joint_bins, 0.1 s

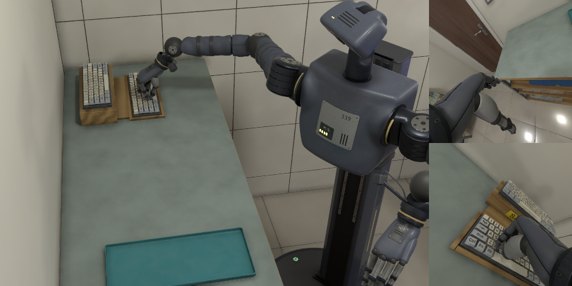R joints 107 132 -105 79 91 -50 -19, 146 -783 39, 1 0 -100, 80 -60 1, 0, tips 13 38 124, 17 50 125, 6 43 73, -9 40 64, -21 39 58. L joints 79 84 -59 125 76 -79 41, 459 355 222, 0 0 -100, -100 0 0, 96, tips 15 12 123, 21 -106 124, 4 -106 125, -13 -107 122, -28 -104 102. Torso joints 684. Base. Camera 1396 694 1284, -59 -54 -61, -68 74 1

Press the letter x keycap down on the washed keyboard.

127 128 129 129 128 127 128 0 128 128 128 128 128 128 128 128 128 128 128 128 128 128 128 128 128 128 128 128 128 128 255 128 128 128 128 128 128 128 128 128 128 128 128 128 128 128 128 128 128 128
